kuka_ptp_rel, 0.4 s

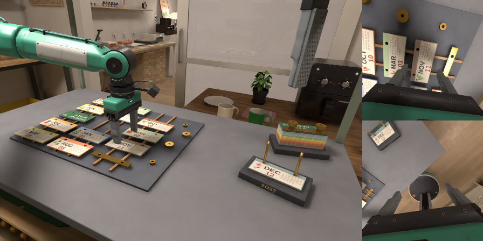R joints 118 27 -90 102 -63 97 -103, 498 -59 334, 0 0 -100, 0 -100 0, 110. L joints 104 84 -112 122 86 -82 -17, 436 441 63, 0 0 -100, -82 -58 0, 72. Torso joints 619. Base. Camera 269 -131 387, 48 76 -43, 86 -51 4

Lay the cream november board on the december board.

L: PTP_REL {A1 -0.07, A2 -0.23, A3 0.00, A4 -0.03, A5 0.01, A6 0.09, A7 0.19}
